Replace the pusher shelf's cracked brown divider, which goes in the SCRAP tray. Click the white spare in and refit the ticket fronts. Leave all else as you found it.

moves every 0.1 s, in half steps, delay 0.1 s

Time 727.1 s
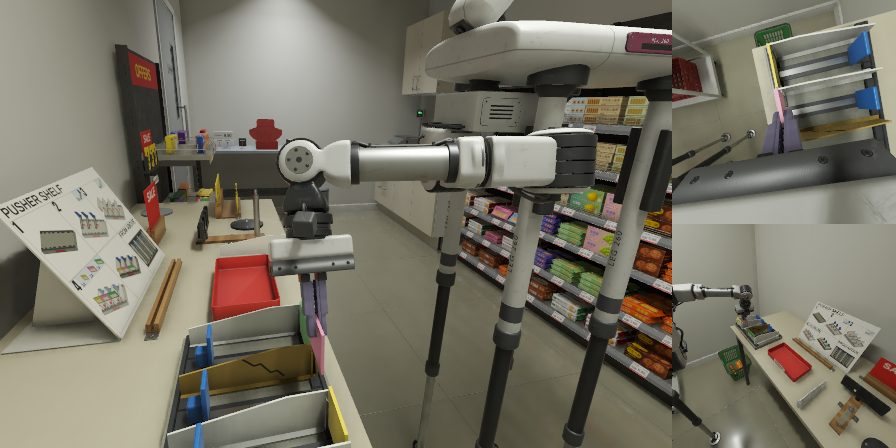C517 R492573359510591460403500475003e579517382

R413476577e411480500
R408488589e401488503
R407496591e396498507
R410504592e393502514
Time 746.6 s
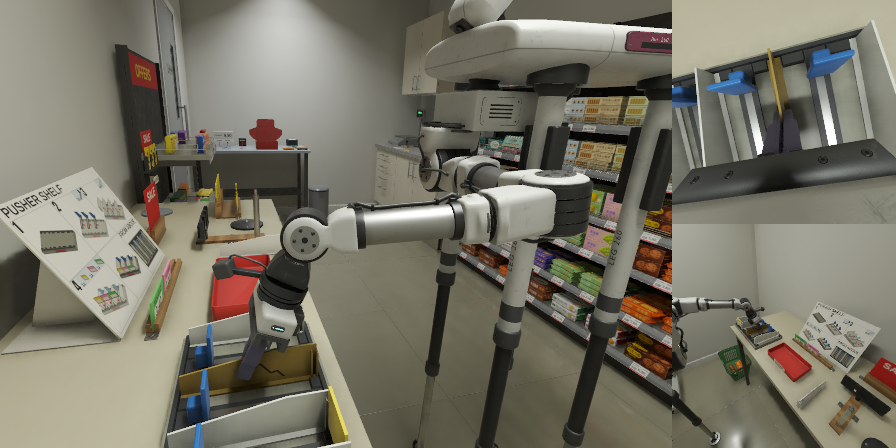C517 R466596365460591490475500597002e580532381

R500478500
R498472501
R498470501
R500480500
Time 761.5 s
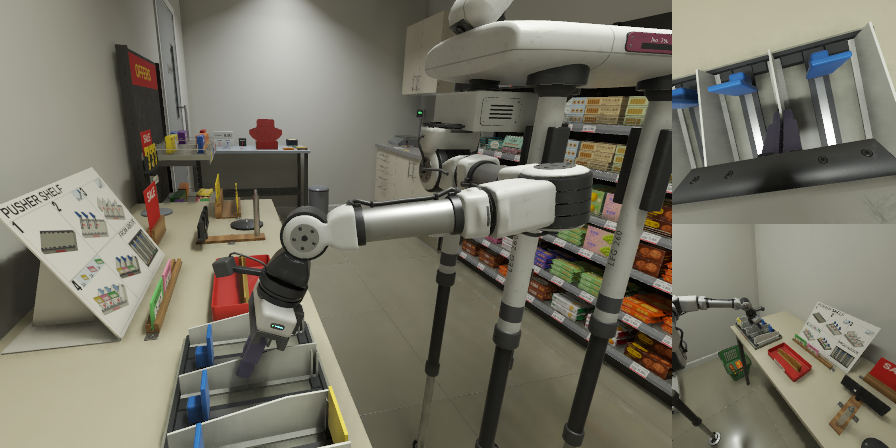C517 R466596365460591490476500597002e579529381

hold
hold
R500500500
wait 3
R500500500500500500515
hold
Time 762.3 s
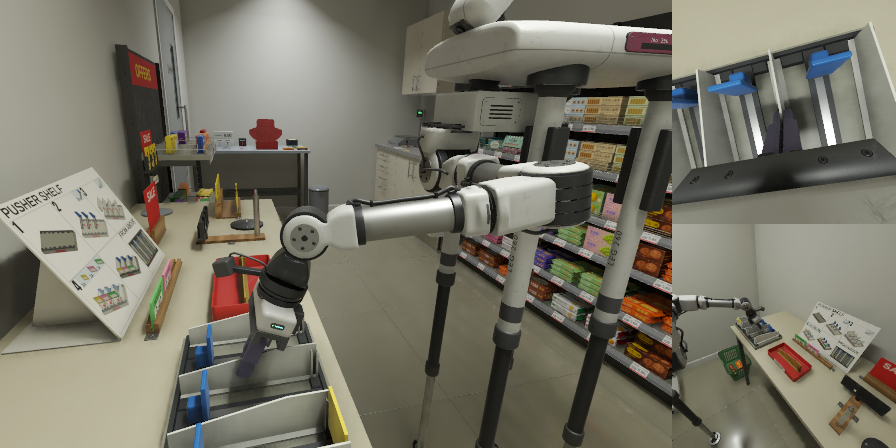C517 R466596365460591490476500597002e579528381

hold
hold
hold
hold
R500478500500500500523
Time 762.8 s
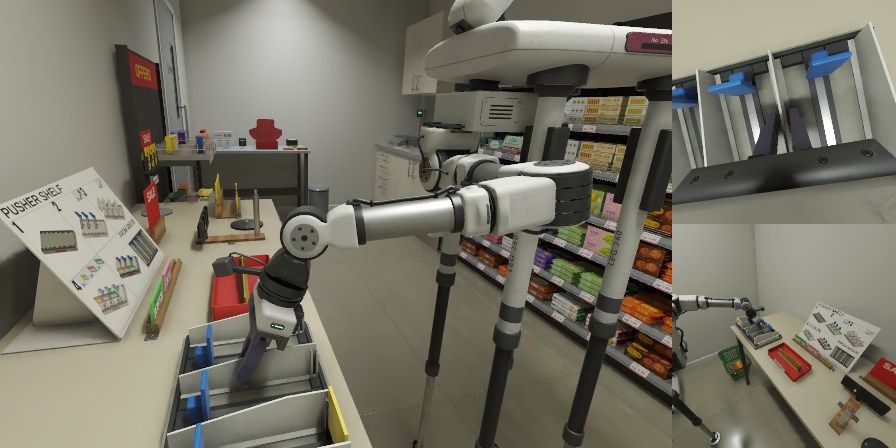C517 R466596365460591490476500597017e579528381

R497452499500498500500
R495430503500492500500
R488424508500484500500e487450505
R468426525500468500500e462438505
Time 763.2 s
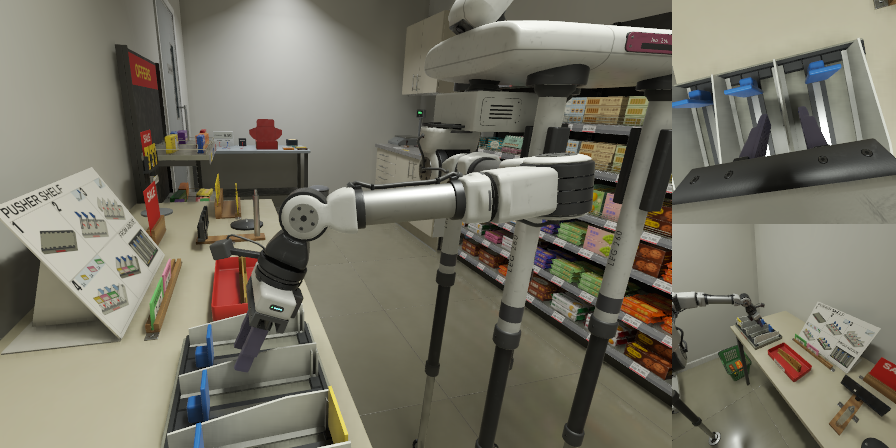C517 R466587365460591489473500596040e579524381

R446436543500454500500e434436506
R428454557500446500500e408444508
R422472564500444500500e392454512
R421490566500442500500e379468518
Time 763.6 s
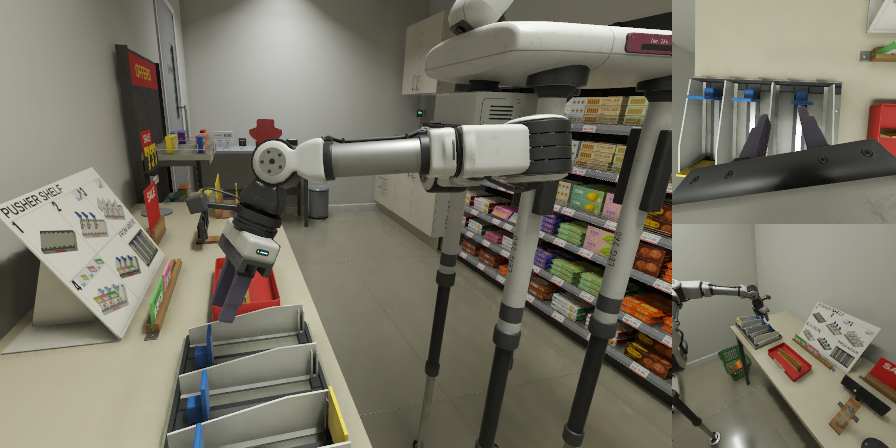C517 R456574373465591478446500584040e567512383

R424500567498440501500e376480524
R429514567498440501500e373492533
R429522567500442500500e372502540
R430528566500442500500e372512549
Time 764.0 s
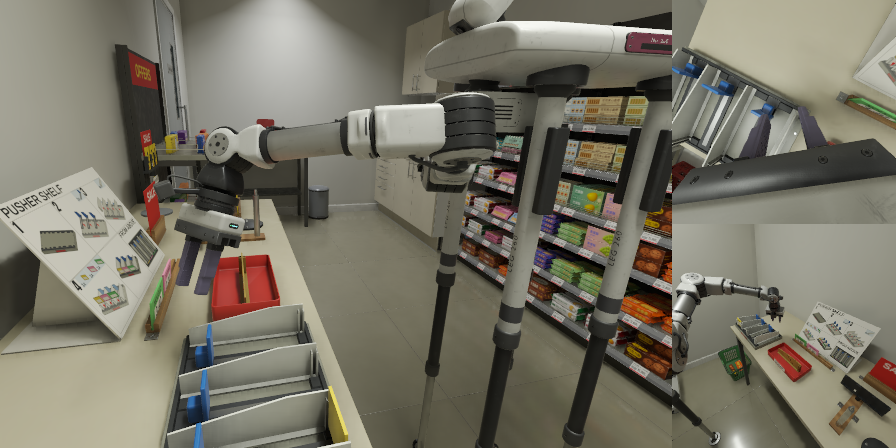C517 R440573387477591465416500555040e541507388

R430528571500442500500
R430528574500442500500
R427526573499442498500
R429524572499446498500
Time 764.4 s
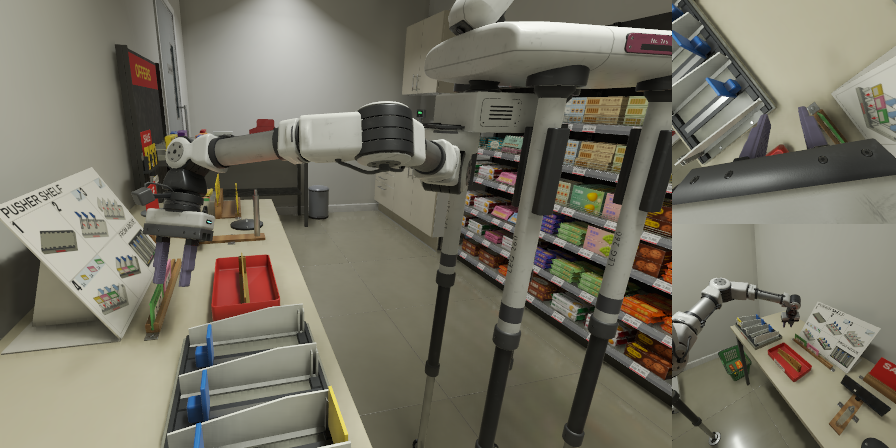C517 R425579401494591459401500516040e515511399

R433522567498452501500
R448520553498462501500e426530580
R464518536500474500500e450522561
R481510516500488500500
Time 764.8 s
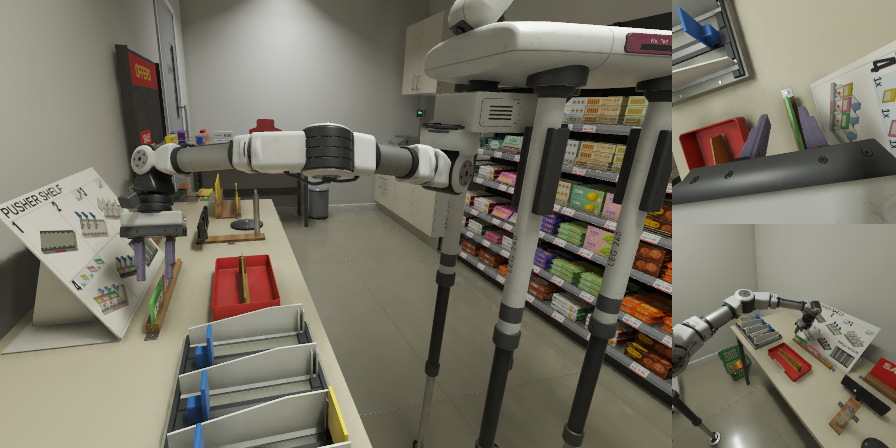C517 R412584415509591459402501480040e494520417

R494504505
hold
hold
R499516498
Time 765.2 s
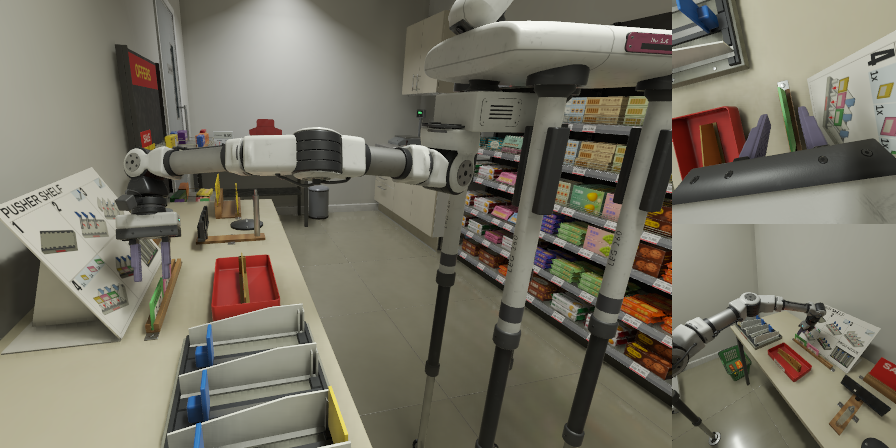C517 R409585417512591459403501475040e491521422

R498534496
R498546496500498500500
R499548498
R500540500
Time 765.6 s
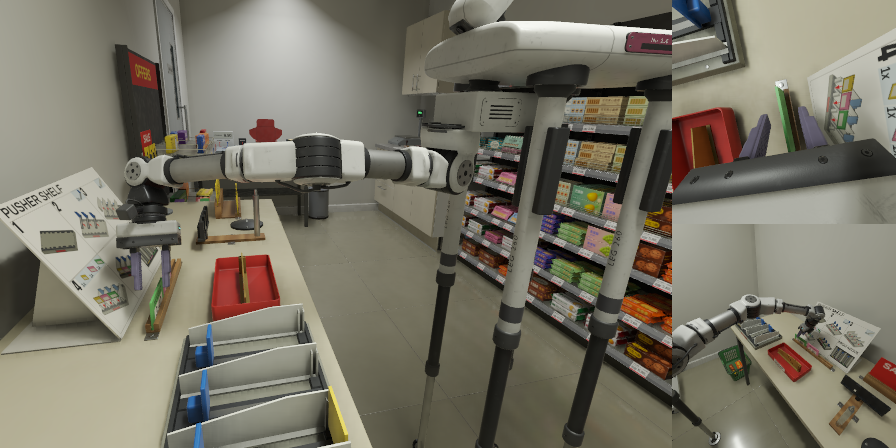C517 R409591417512591459403501475040e490525422

R500530500
R498516501
R500506500
hold
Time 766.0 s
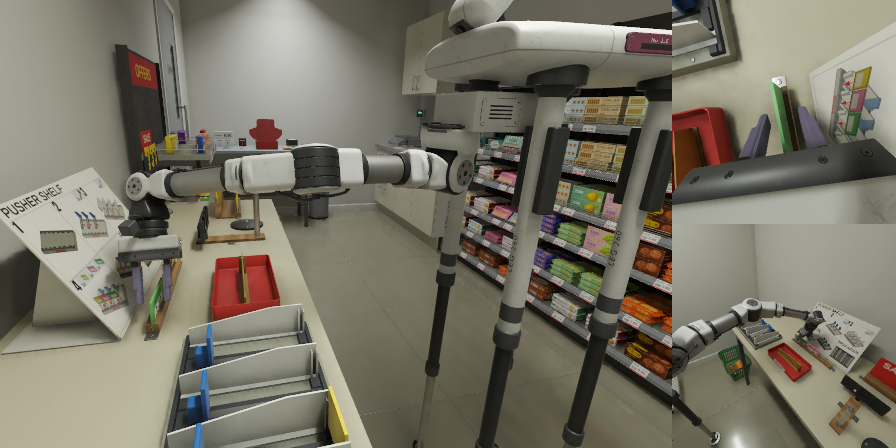C517 R409598417512591459403501474040e490528422

hold
R500500500500500500460
hold
hold
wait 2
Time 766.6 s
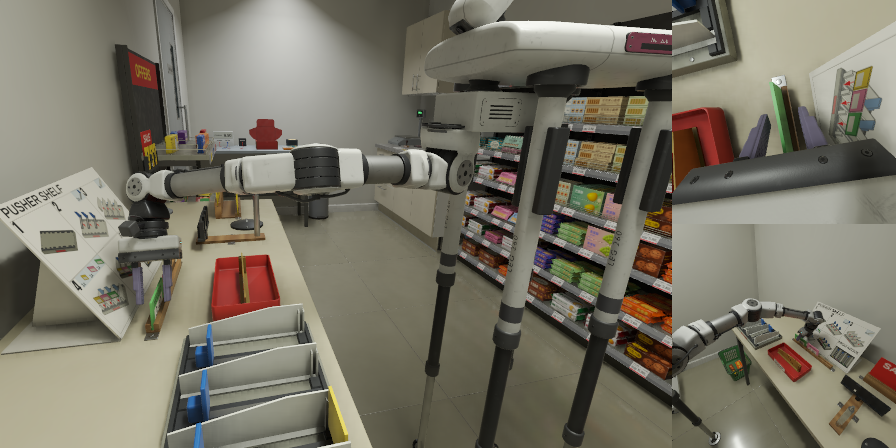C517 R409598417512591459403501474039e490528422

hold
hold
hold
hold
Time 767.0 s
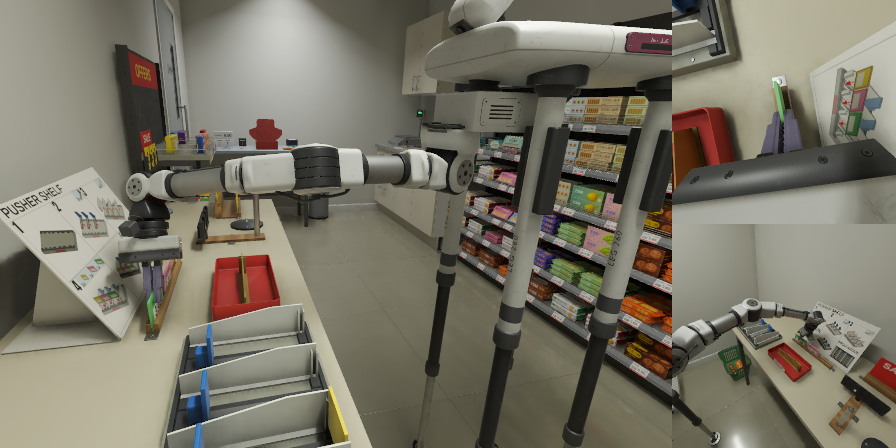C517 R409598417512591459403501475003e490528422

hold
R500478500e504478500
R504456498e508470494
R527442491e528456470
R555442481e550452444
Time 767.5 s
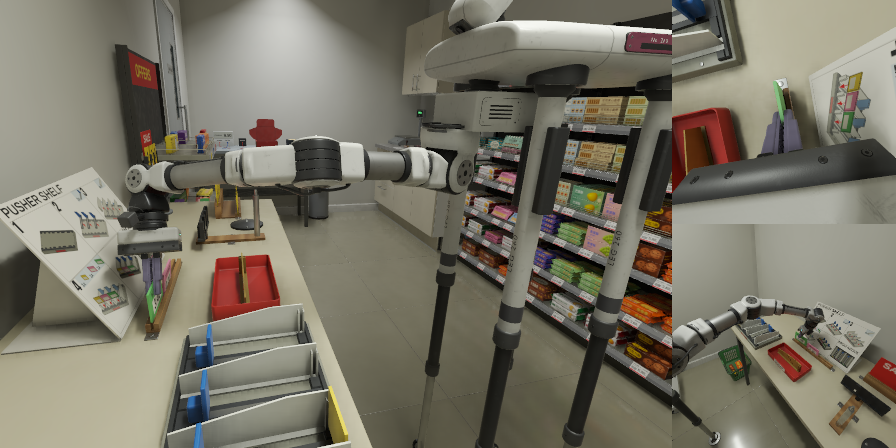C517 R410592416512591459403501474003e490525421

R581436470500500500500e572444426
R597434465500500500500e587440423
R608440461e596442427
R613448457e601448434
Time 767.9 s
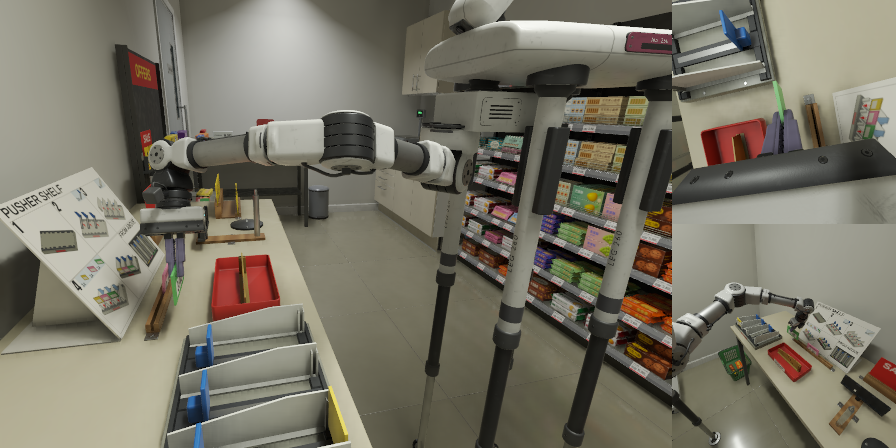C517 R427579410510591459403500475003e504514408

R615458453499500498500e607452442
R617468452e613458448
R619478451e616468455
R620486449e620482458
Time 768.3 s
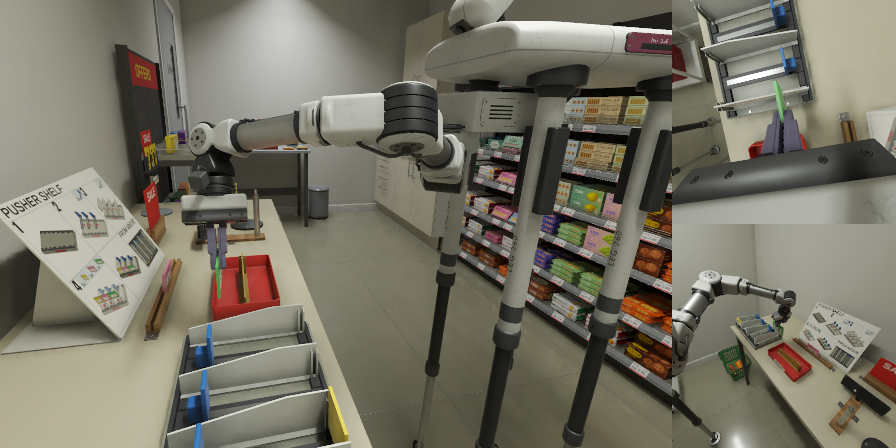C517 R451571401510590459403500475003e526504395

R621496446e623510456
R618504445e625516464
R610514447
R597520453
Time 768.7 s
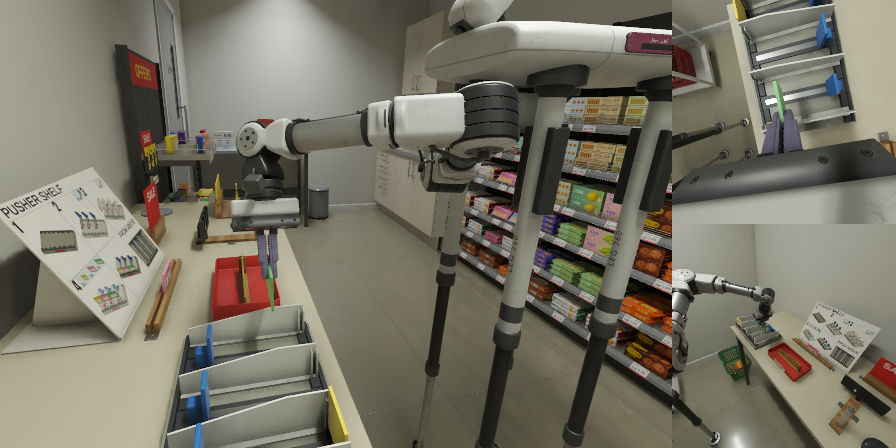C517 R476570389510591459403500475003e552503386

R571526464
R546526477
R521516489
R505506497498500501500
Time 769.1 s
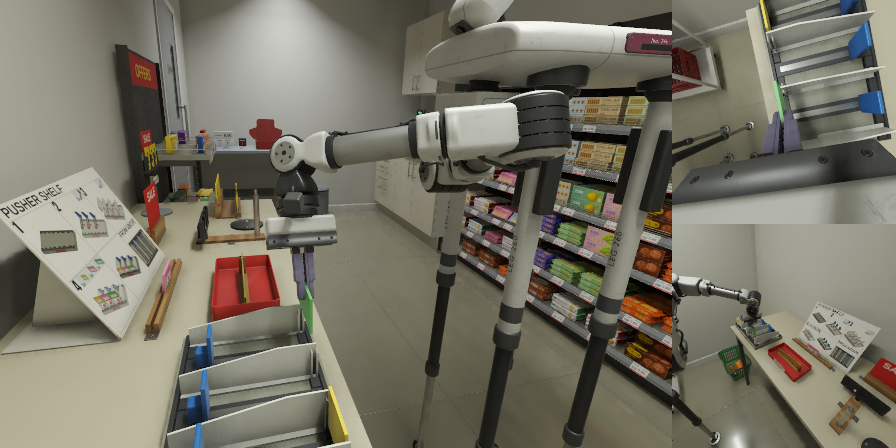C517 R489575383511591459403500475003e569506384

hold
R500500500
hold
R499502498
R498506496
R498514496e497500499
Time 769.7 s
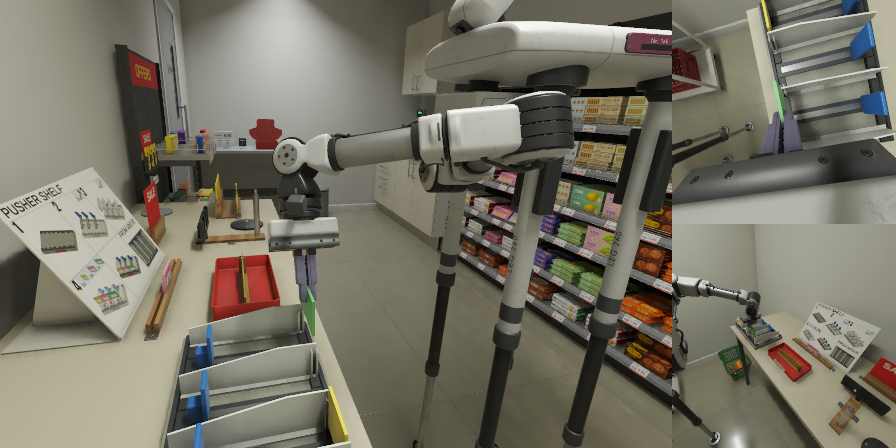C517 R489576382510590458403500475003e570506384

R499518498
R500520500
R501522502
R500522500
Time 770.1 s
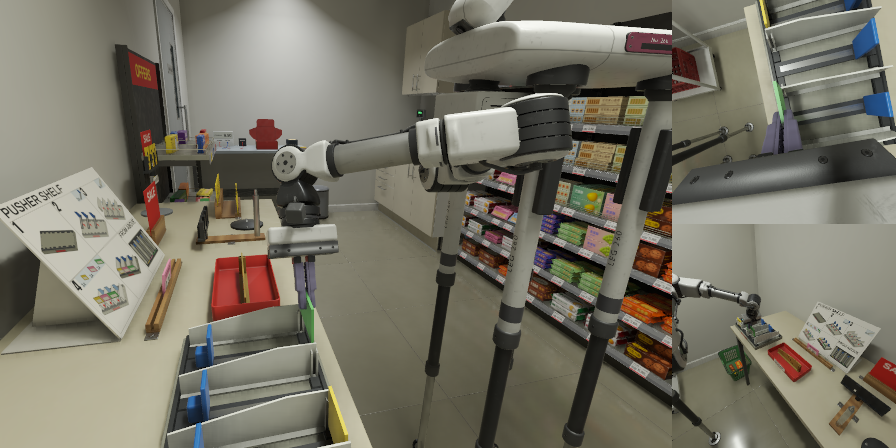C517 R489579382510590458403500475003e569507384

R500526500
R500534500
R500542500
R500536500
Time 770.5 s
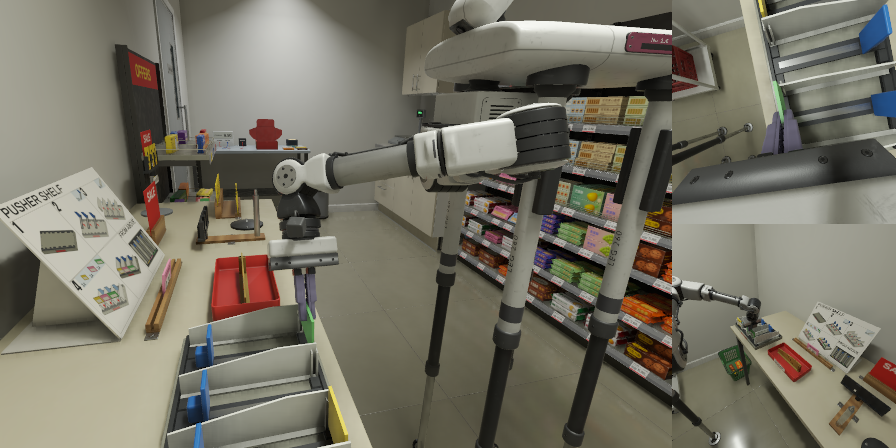C517 R489585382510590458403500475003e568510383

R499526498
hold
hold
hold
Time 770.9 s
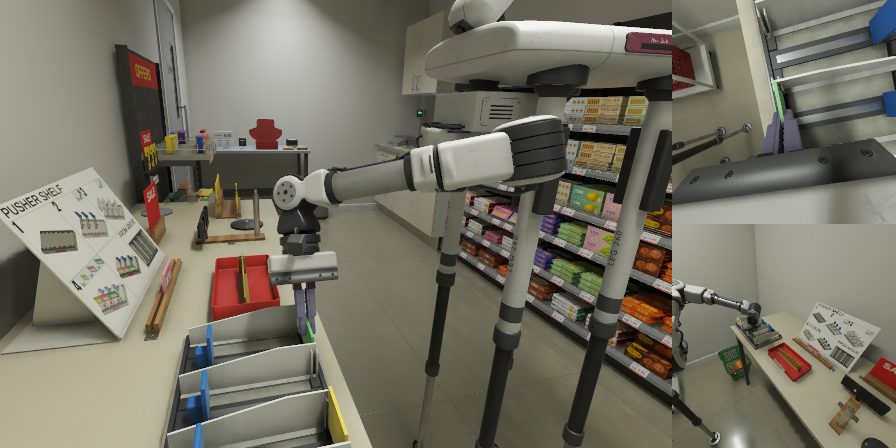C517 R489591382510590459403500475003e567513382

R500500500500500500515
hold
hold
hold
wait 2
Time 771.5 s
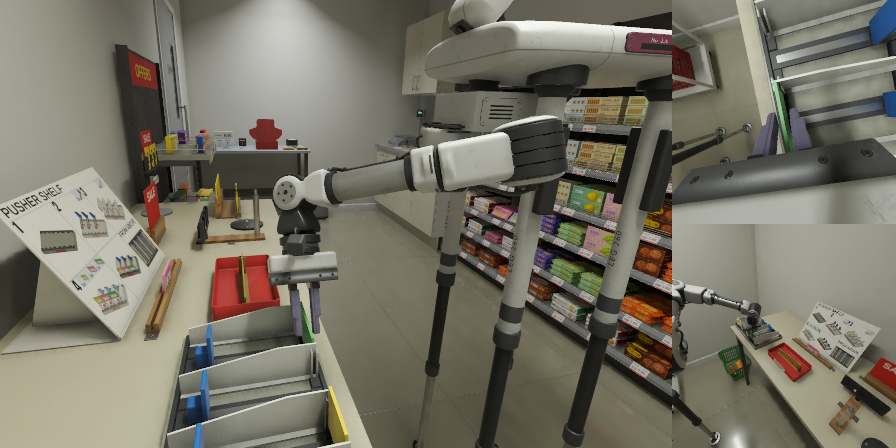C517 R489591382510590459403500475018e567513382

hold
hold
R500478500500500500522e498482505
R496452502
R480438514
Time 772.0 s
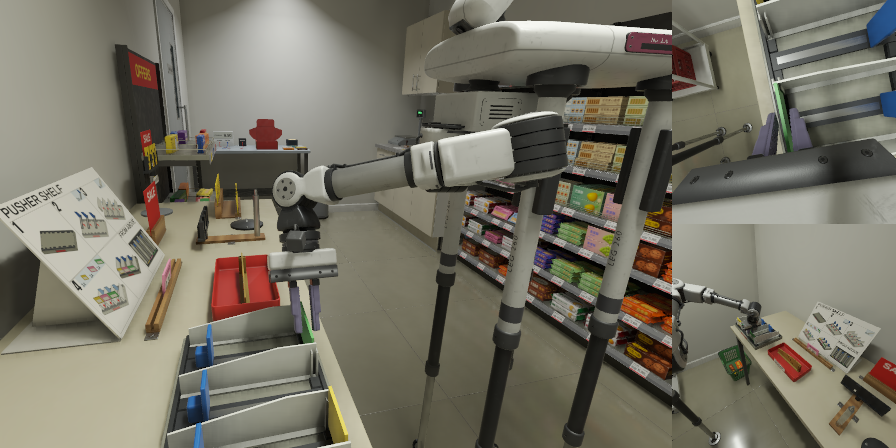C517 R489588382510590459403500475018e567512382

R459440530
R429450549
R407462565e394484515
R394480574e377496522
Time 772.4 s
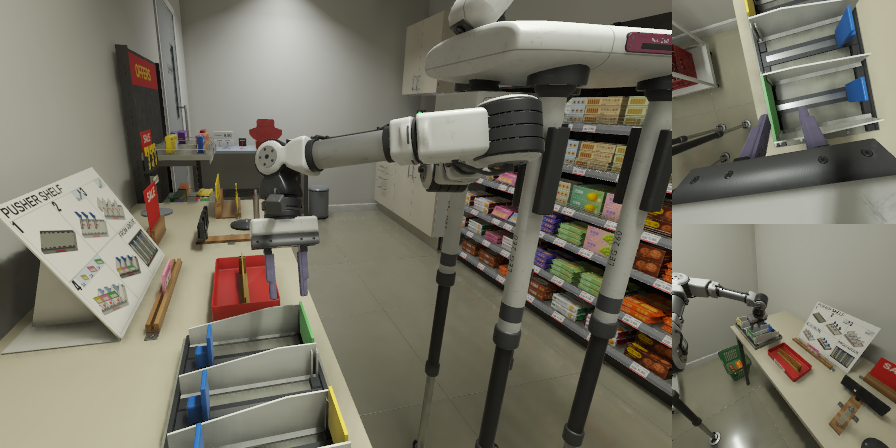C517 R478576390510590459403500475040e560507384

R390494575e376504529
R388508576e373516537
R389514578e377522544
R391520577e381526553
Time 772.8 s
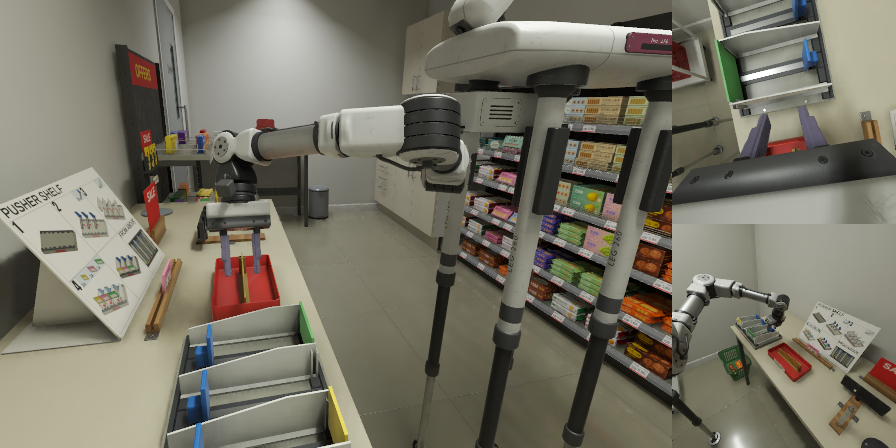C517 R455575406511590459403500475040e533508390

R391522577e387528561
R391524577e394532569
R391524577e397530581
R393524576
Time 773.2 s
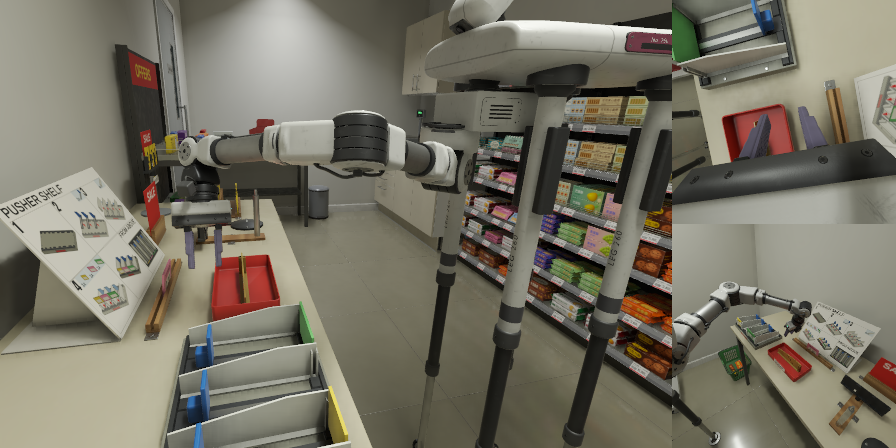C517 R433580422511590458403500475040e509514403

R393520576
R398518574
R406514567
R428510552
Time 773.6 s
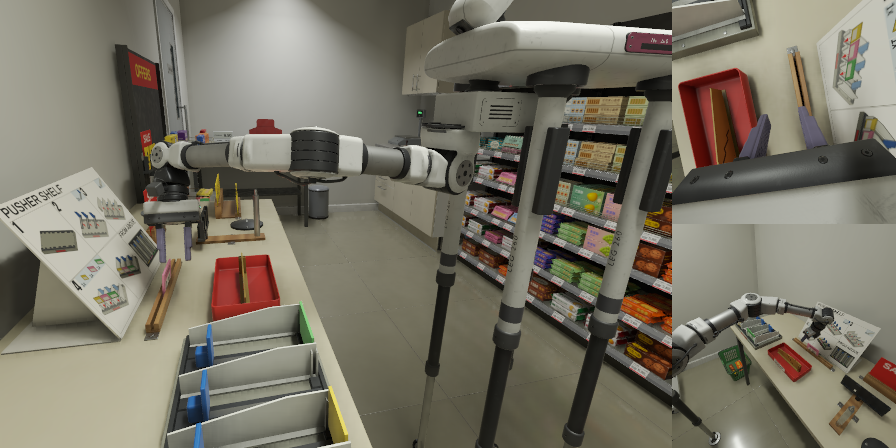C517 R411584438511590458403500475040e489521424

R451506536
R474502515
R491500504
hold
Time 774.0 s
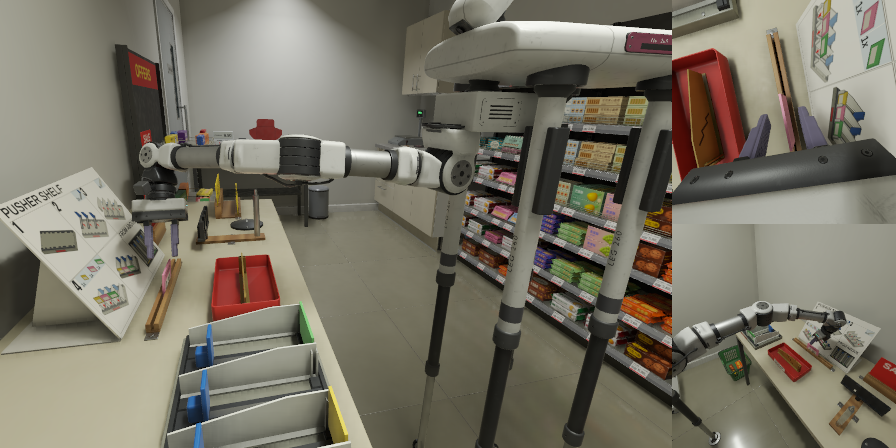C517 R402585445511590458403500475040e481525440

hold
R497516499e499502503
R497534499e497512504
R499548498502500499500e498522501
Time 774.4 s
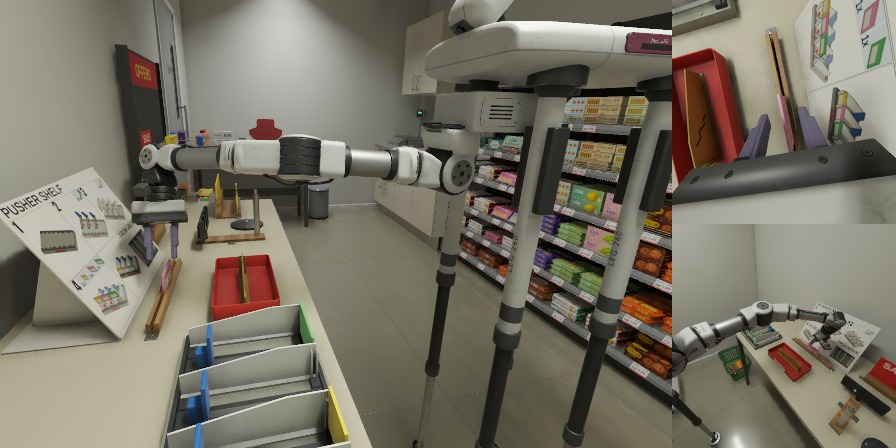C517 R402587445510590458403499475040e481525440

R499550498e500524500
R499542498
R500530500
hold
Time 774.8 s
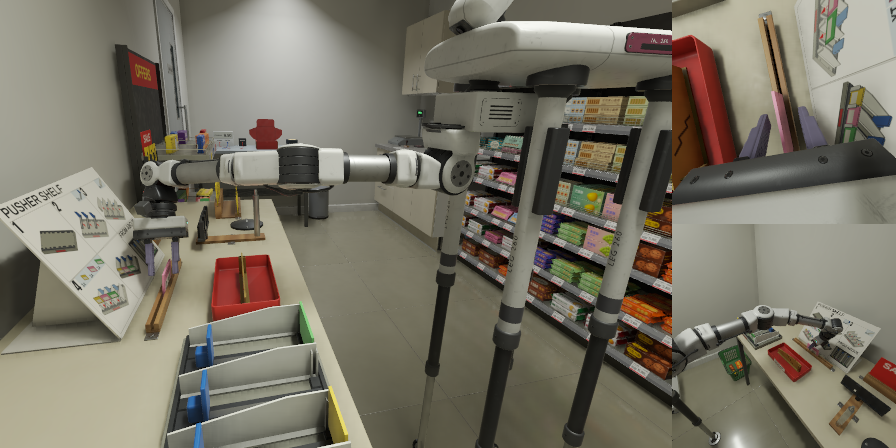C517 R402596445511590458403500475040e481530440

R500506500
hold
hold
R500500500500500500460
hold
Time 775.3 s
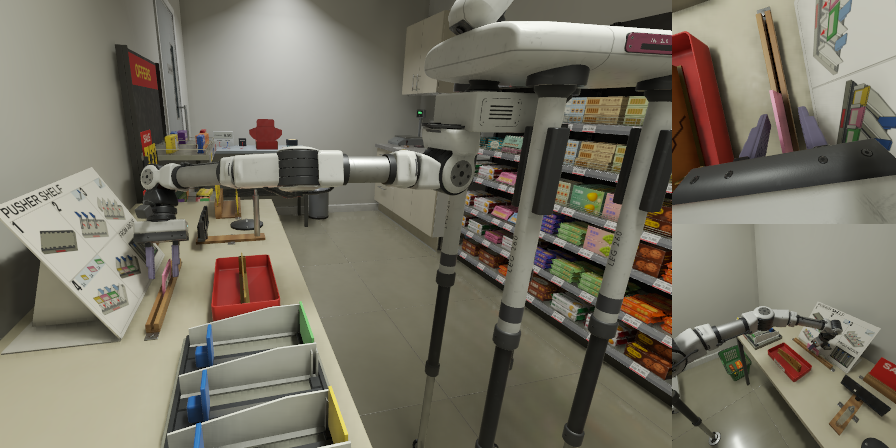C517 R402598445511590458403500475040e481531440

hold
hold
hold
hold
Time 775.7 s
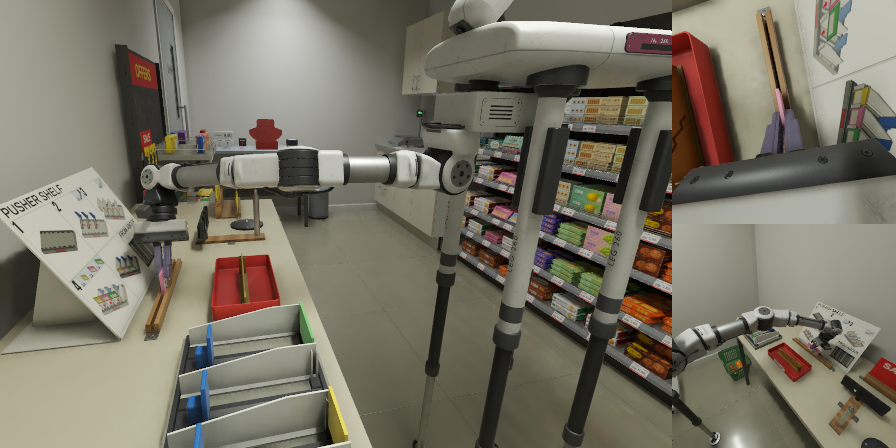C517 R402598445511590459403500475004e481531440

hold
hold
R499478498
R503458496
R521454480
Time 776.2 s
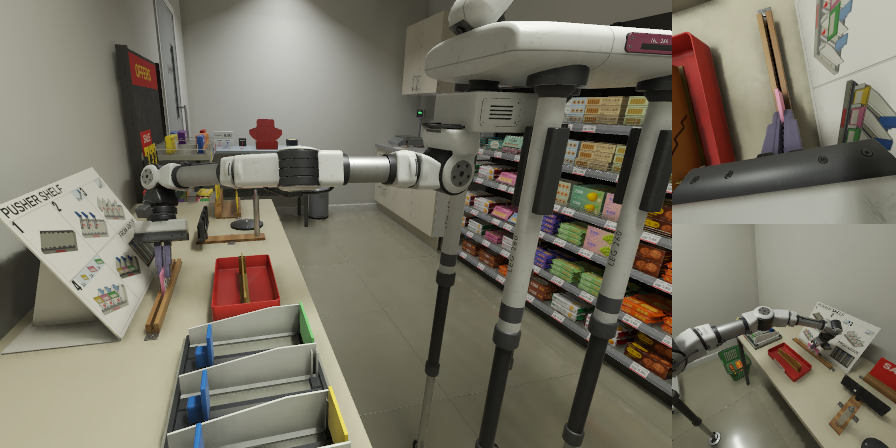C517 R402596445511590458403501475003e481531440

R545462460
R569462436500500500500e552456402
R581458426
R589456419
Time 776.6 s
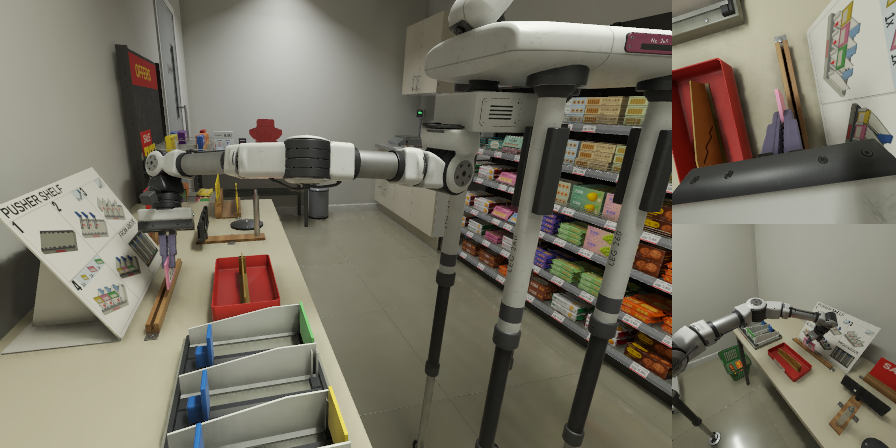C517 R410588437510590458403499475003e487523427

R593458417
R594462415e589460415
R594462415e593456426
R594464415e598462433
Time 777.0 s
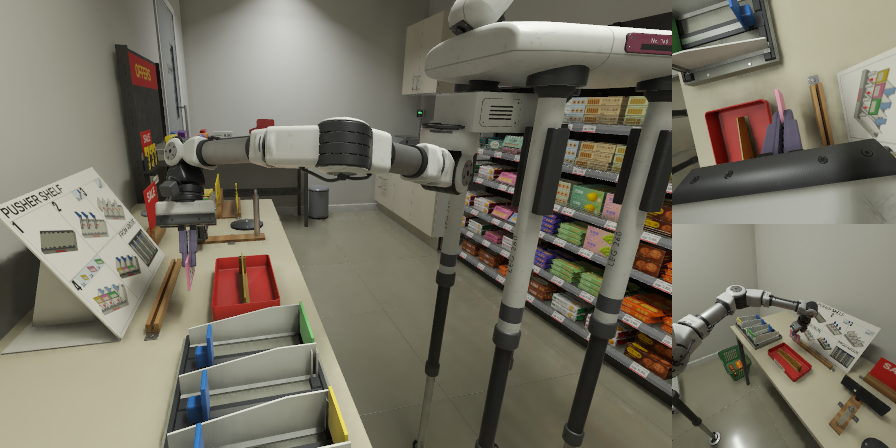C517 R429579420510590459403499475003e505515406

R594468415e602470440
R595472412e605472447
R594476410e607476455
R594480410e609478463
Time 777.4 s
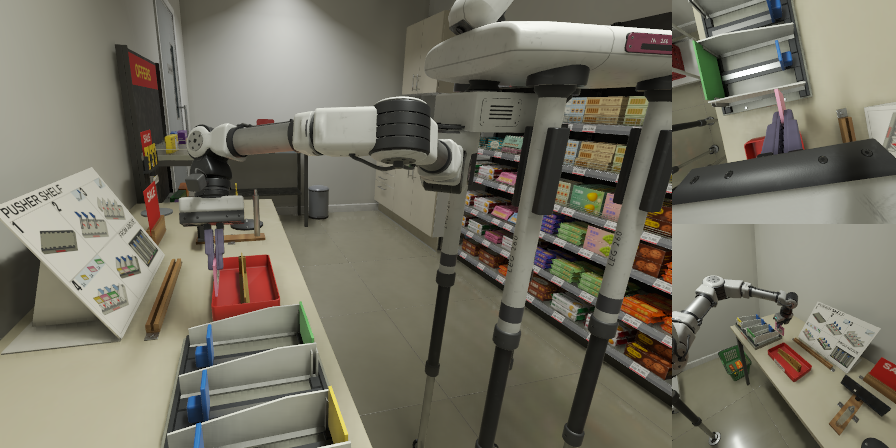C517 R448572402510591459403500475003e527508393

R595486412
R594490410
R594496410e607496482
R594504410e605496490
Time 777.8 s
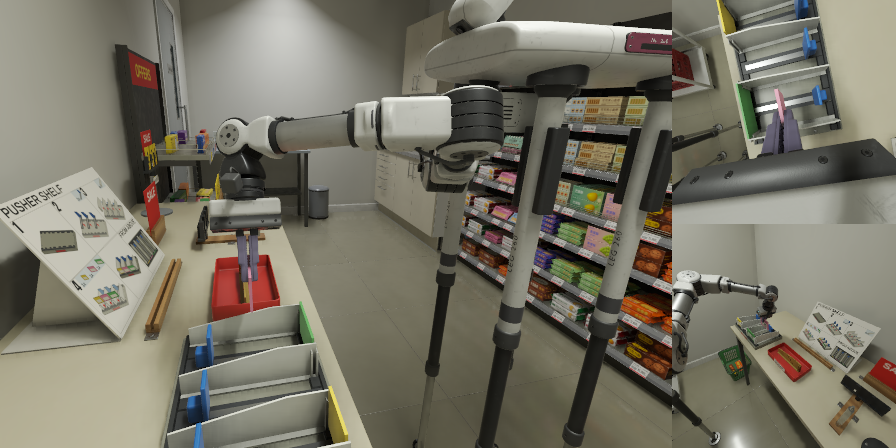C517 R471569380510591459403500475003e556505385

R592510411e598500495
R586518417e589508498
R575524426e576512500
R557526444
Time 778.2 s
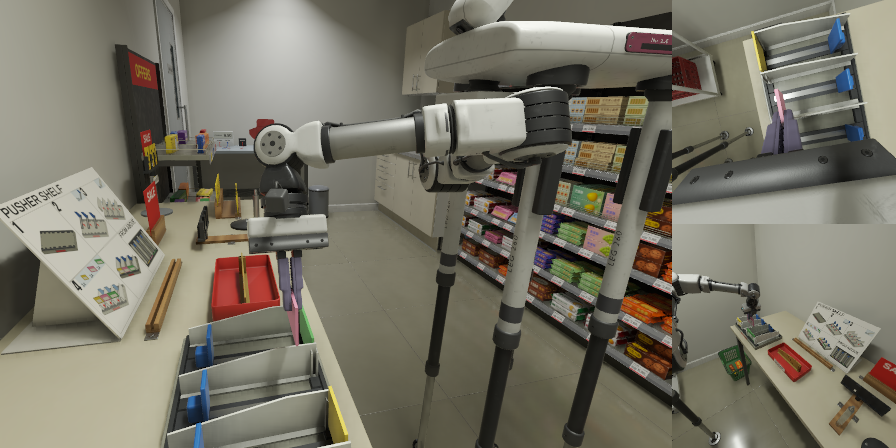C517 R487571364511591459403500475003e571505385

R537524463
R518516482
hold
hold
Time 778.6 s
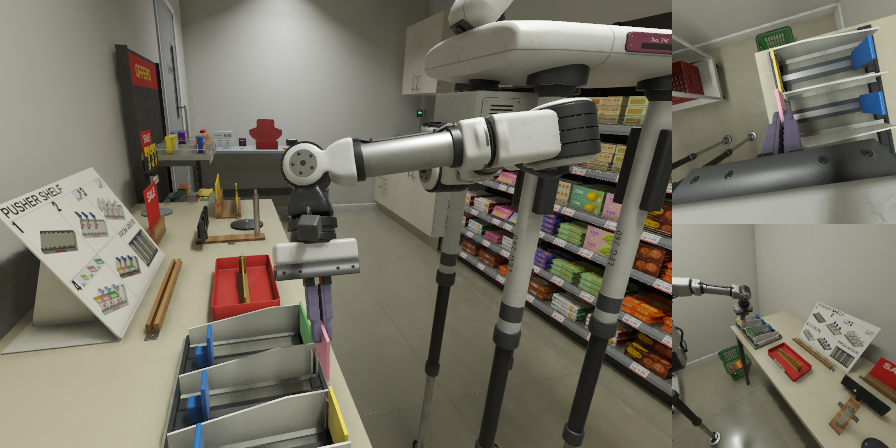C517 R496576356511591459403500475003e579508385

hold
R500504500
R500508500
R500514500
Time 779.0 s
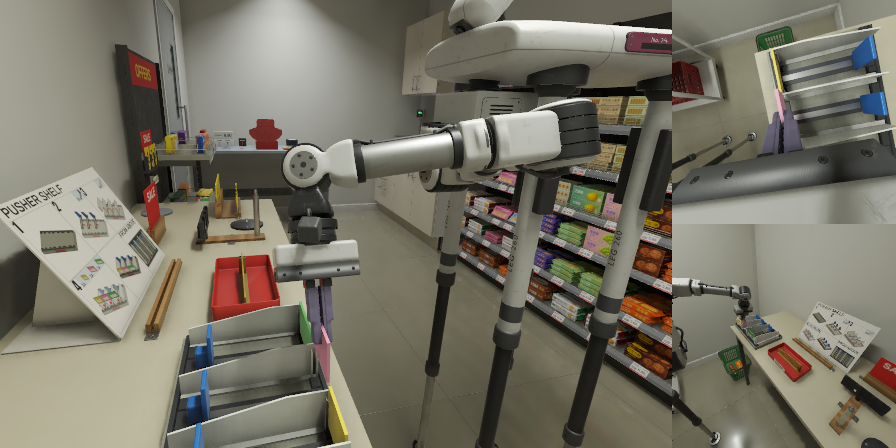C517 R496576356511591459403500475003e579508385

R500518500
R500520500
R500522500
R500522500
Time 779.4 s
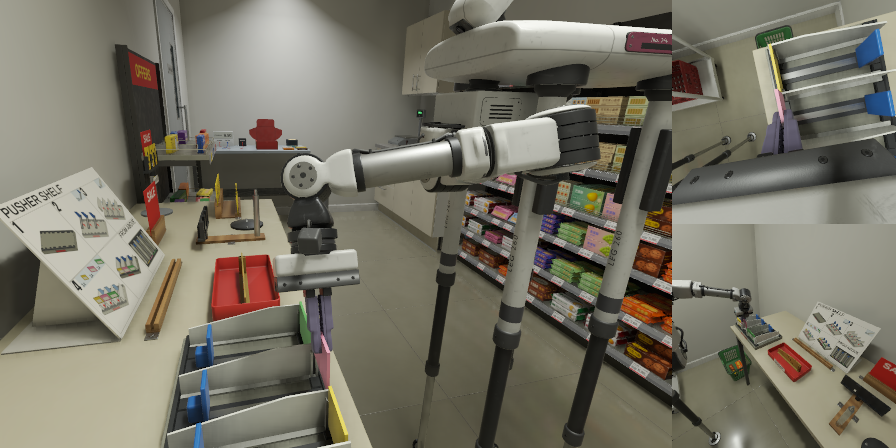C517 R496580356511591459403500475003e579510384

R500526500
R500534500498500501500e496512497
R500542500e498514496
R500536500
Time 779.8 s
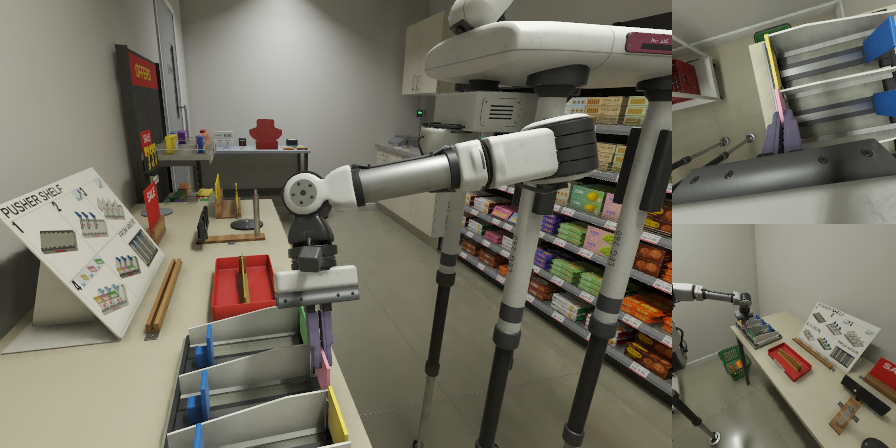C517 R496586356510590458403500475003e579513383

R499526498
R499512498
hold
hold
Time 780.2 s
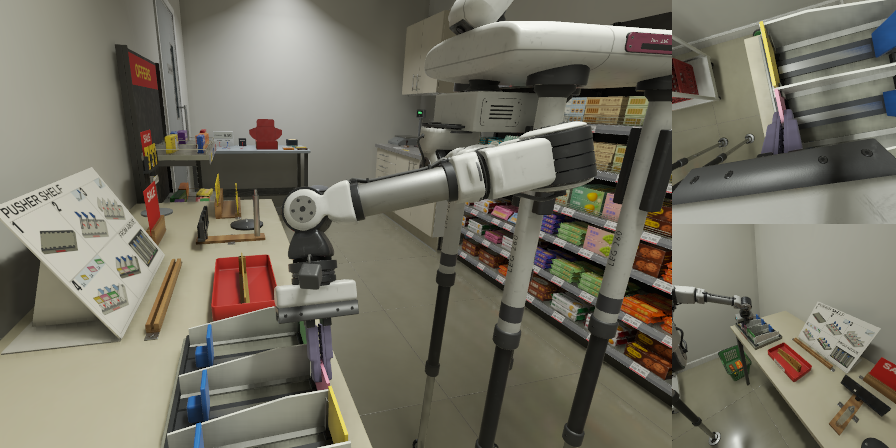C517 R496591356510590458403500475003e578515383

R499500498500500500515
hold
hold
hold
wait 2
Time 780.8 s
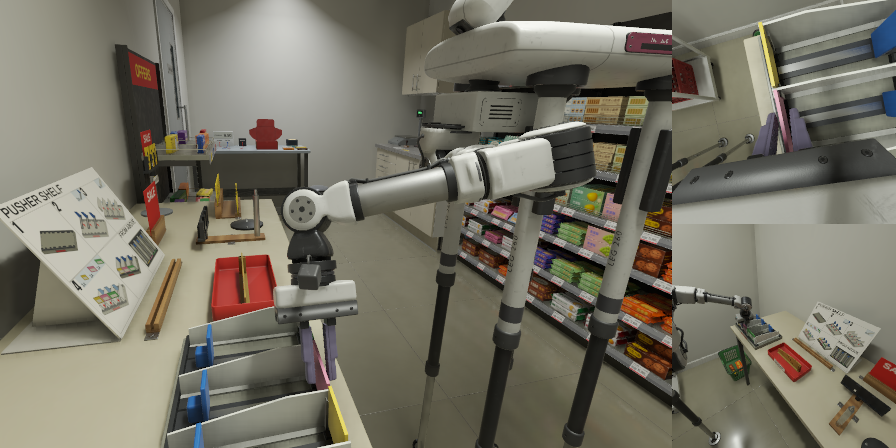C517 R496591356510590459403500475018e578515382

hold
hold
R501478502500500500540
R503454501500500500540
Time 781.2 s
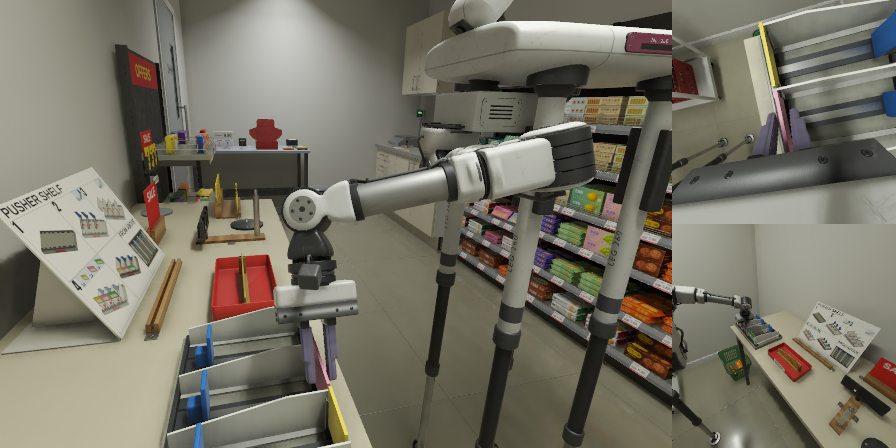C517 R496591356510590458403500475018e578515383

R508426503500500500540
R516412505500500500540e522450518
R532410511500500500531e540452522
R549422513e555484517
